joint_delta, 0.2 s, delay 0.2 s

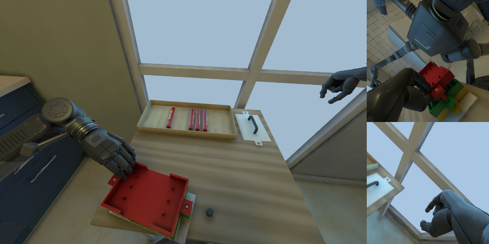R joints 130 70 -110 58 103 -67 -15, 556 -596 990, 0 1 -100, 100 1 0, 11, tips 15 28 125, 15 66 126, 6 44 74, -10 40 66, -21 39 60. L joints 67 57 -52 110 137 -87 -75, 333 151 908, -21 -38 -90, 56 71 -43, 0, tips 16 -40 123, 21 -55 125, 4 -52 124, -12 -49 121, -28 -51 109. Torso joints 186. Base. Head -3 35. Camera 160 -7 1272, 71 -5 -70, -6 -100 1

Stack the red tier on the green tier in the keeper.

R500500500500500500500499t500500500i500500500m500499500r500500500l500500500 L488499493500485503496500t499475488i499521489m501508496r500504499l500500500 B500500500 E500499
